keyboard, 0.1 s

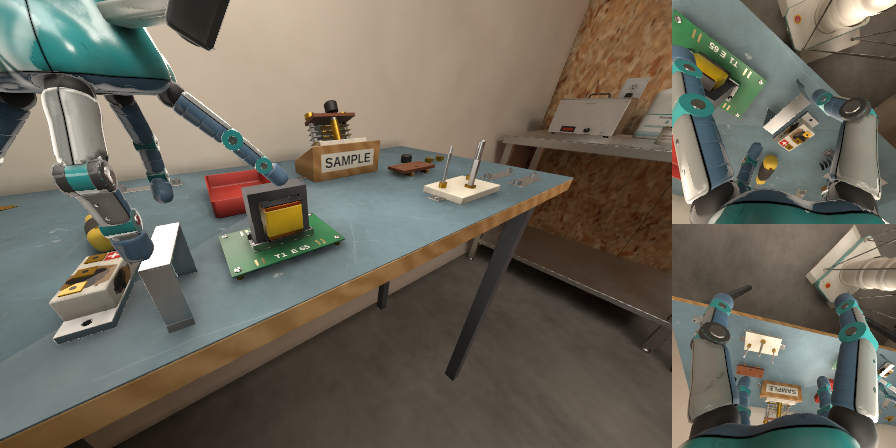R 318 -114 261, 0 100 0, -100 0 -3, 126, tips 0 -73 123, 72 0 123, 0 72 123, -72 0 123. L -137 69 151, 0 100 0, 45 0 -89, 81, tips 0 47 123, 97 0 108, 0 -47 123, -96 0 109. Base. Head -2 28. Camera 156, 0 47 88, 100 0 0

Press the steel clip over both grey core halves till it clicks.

L> f1 x1
